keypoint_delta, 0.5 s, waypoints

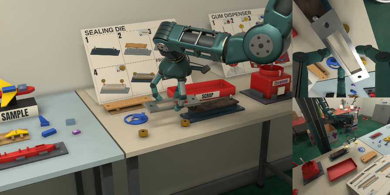R 62 423 1045, -13 98 16, -58 6 -81, 58, tips 0 -34 151, 38 22 153, -29 17 151. Base. Camera 517, -1 37 93, 100 4 0

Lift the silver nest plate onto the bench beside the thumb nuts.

R459559497516511452533501475t500508498i478488493m512493496 B500500500
